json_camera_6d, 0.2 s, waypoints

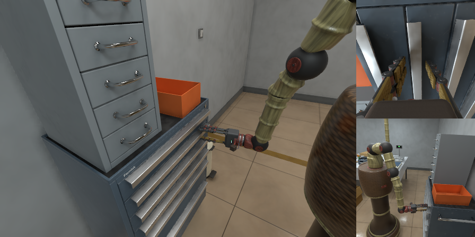R 137 81 943, -93 -14 34, 5 87 49, 46. Camera 606, -6 -87 -49
{"arm": {"position": [0.137, 0.081, 0.943], "rotation": [0.369, -0.473, 0.800, 0.049, 0.869, 0.492], "gripper": 0.046}}

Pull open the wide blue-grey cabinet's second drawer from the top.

{"arm": {"position": [0.131, 0.080, 0.944], "rotation": [0.370, -0.474, 0.799, 0.050, 0.869, 0.493], "gripper": 0.046}}
